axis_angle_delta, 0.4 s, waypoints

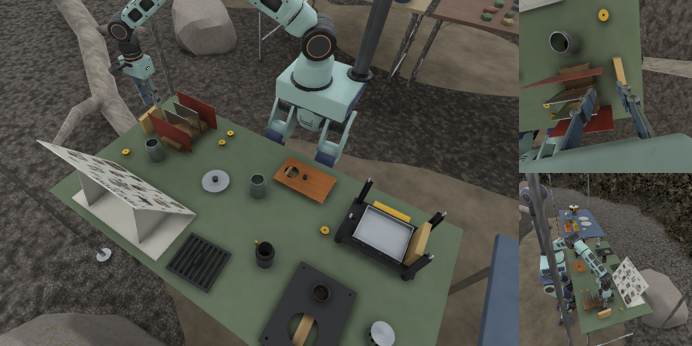R 350 -510 160, 0 2 -100, 7 -100 -2, 48. Base. Camera 862 322 866, -50 -33 -80, -54 84 0

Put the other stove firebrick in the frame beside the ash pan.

position: 0.0 -4.0 -1.6; rotation: -0.93 -0.34 -0.10 0.7
base: -0.1 0.0 0.0
